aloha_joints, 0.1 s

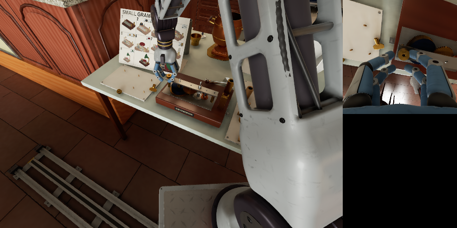R joints -18 38 93 0 49 123, 873 186 111, -1 -1 -100, -26 -97 1, 29, tips 18 -19 146, 18 26 148, -18 18 146, -18 -18 146. Torso joints 339. Base. Head -3 53. Camera 310 186 554, 61 -3 -79, -4 -100 0
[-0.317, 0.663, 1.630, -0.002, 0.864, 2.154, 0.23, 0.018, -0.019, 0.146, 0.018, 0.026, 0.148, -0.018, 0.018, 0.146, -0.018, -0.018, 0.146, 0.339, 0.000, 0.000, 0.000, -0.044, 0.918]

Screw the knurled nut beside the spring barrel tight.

[-0.306, 0.624, 1.708, 0.001, 0.825, 2.141, 0.16, 0.018, -0.019, 0.146, 0.018, 0.017, 0.146, -0.018, 0.018, 0.146, -0.018, -0.018, 0.146, 0.339, 0.000, 0.000, 0.001, -0.044, 0.918]
